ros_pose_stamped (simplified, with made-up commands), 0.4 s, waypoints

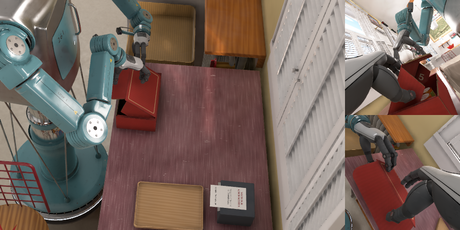R 326 4 937, -12 -4 -99, 90 41 -12, 79, tips 15 0 125, 21 94 126, 4 94 125. L 342 109 892, 6 -83 -56, -21 53 -82, 52, tips 15 -14 125, 21 -83 126, 4 -79 125. Base. Camera 513 -1057 2224, -1 59 -81, 99 11 6
right_pose: {position: {x: 0.3261, y: 0.0045, z: 0.9371}, orientation: {x: -0.539, y: -0.840, z: 0.050, w: 0.038}}
right_gripper: {position: 0.0788}
right_thumb: {thumb_x: 0.0154, thumb_y: 0.0001, thumb_z: 0.1245}
right_index: {index_x: 0.0215, index_y: 0.0935, index_z: 0.1256}
right_middle: {middle_x: 0.0038, middle_y: 0.0942, middle_z: 0.1250}
left_pose: {position: {x: 0.3419, y: 0.1092, z: 0.8920}, orientation: {x: 0.109, y: -0.876, z: 0.470, w: 0.024}}
left_gripper: {position: 0.0523}
left_thumb: {thumb_x: 0.0155, thumb_y: -0.0136, thumb_z: 0.1246}
left_index: {index_x: 0.0207, index_y: -0.0828, index_z: 0.1256}
left_middle: {middle_x: 0.0040, middle_y: -0.0789, middle_z: 0.1252}
base: {forward: 0.0000, left: 0.0000, turn_left: 0.000}

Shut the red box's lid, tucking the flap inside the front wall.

right_pose: {position: {x: 0.3224, y: 0.0097, z: 0.9272}, orientation: {x: -0.508, y: -0.854, z: 0.098, w: 0.060}}
right_gripper: {position: 0.0770}
right_thumb: {thumb_x: 0.0154, thumb_y: 0.0006, thumb_z: 0.1245}
right_index: {index_x: 0.0210, index_y: 0.0923, index_z: 0.1261}
right_middle: {middle_x: 0.0037, middle_y: 0.0931, middle_z: 0.1255}
left_pose: {position: {x: 0.3599, y: 0.1320, z: 0.9088}, orientation: {x: 0.174, y: -0.887, z: 0.427, w: 0.029}}
left_gripper: {position: 0.0541}
left_thumb: {thumb_x: 0.0157, thumb_y: -0.0120, thumb_z: 0.1246}
left_index: {index_x: 0.0207, index_y: -0.0841, index_z: 0.1256}
left_middle: {middle_x: 0.0040, middle_y: -0.0800, middle_z: 0.1252}
